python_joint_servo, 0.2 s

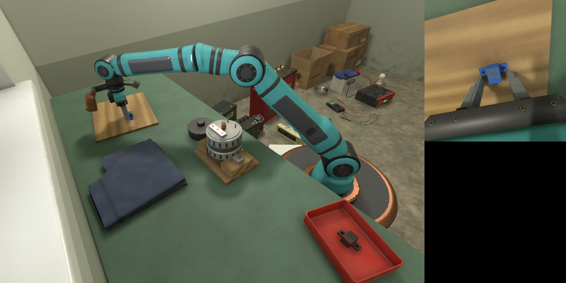R joints 65 40 55 0 85 -35, 469 -880 835, 0 0 -100, 50 87 0, 48. Base. Camera 959 -13 1391, -61 -47 -64, -57 82 -7
arm.servo_j([1.137, 0.697, 0.959, 0.003, 1.482, -0.614])
arm.gripper.move(0.048)
base.move(0.000, 0.000, 0.000)

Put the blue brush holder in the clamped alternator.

arm.servo_j([1.136, 0.696, 0.960, 0.003, 1.481, -0.609])
